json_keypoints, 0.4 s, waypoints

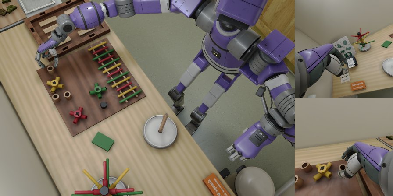R 630 -528 72, 35 42 -84, 77 -64 0, 44, tips 15 18 124, 23 76 125, 6 76 125, -10 40 66. L 451 318 449, 0 0 -100, -100 0 0, 14, tips 15 -32 124, 23 -61 125, 6 -61 125, -10 -40 66. Base. Camera 817 237 1266, -32 -25 -92, -72 69 6
{"right": {"points": [588.4, -578.3, 172.6, 605.7, -507.5, 72.1, 654.7, -548.3, 72.1], "thumb": [14.6, 17.6, 124.1], "index": [23.3, 76.3, 125.0], "middle": [6.0, 76.5, 125.2], "ring": [-9.8, 40.2, 66.1]}, "left": {"points": [451.0, 318.4, 568.9, 434.2, 318.1, 448.9, 467.9, 318.1, 448.9], "thumb": [14.8, -32.4, 124.4], "index": [23.3, -61.2, 125.2], "middle": [5.9, -61.0, 124.9], "ring": [-9.9, -40.1, 66.1]}, "base": [0.0, 0.0, 0.000]}

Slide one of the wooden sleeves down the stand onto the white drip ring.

{"right": {"points": [589.7, -578.2, 135.3, 607.3, -507.9, 34.6, 656.0, -548.3, 34.7], "thumb": [14.7, 17.6, 124.1], "ring": [-9.8, 40.1, 65.7]}, "left": {"points": [450.6, 318.6, 569.2, 433.8, 318.3, 449.2, 467.6, 318.3, 449.2], "thumb": [14.7, -32.2, 124.1], "index": [23.3, -61.3, 125.2], "middle": [5.9, -61.1, 125.0], "ring": [-9.9, -40.1, 66.4]}, "base": [-0.1, 0.0, 0.000]}
